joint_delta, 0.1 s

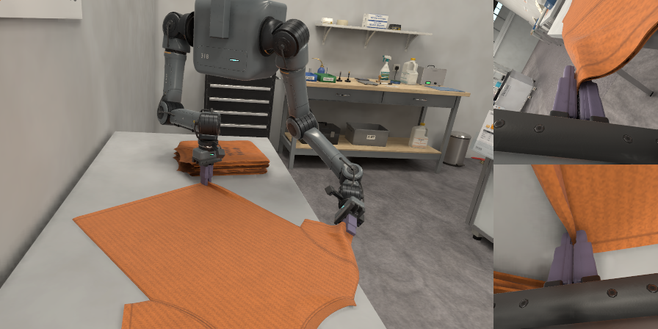R joints 9 2 -72 100 38 -105 138, 255 86 820, 0 -1 -100, 97 -23 1, 5. L joints -25 0 64 80 -47 23 116, 237 605 804, 93 32 -15, 2 -46 -89, 7. Torso joints 474. Base. Camera 1227 828 1344, -81 -48 -35, -54 84 8

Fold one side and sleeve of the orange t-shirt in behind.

R502501501503500497500502 L492465501571543461446498 B500500500
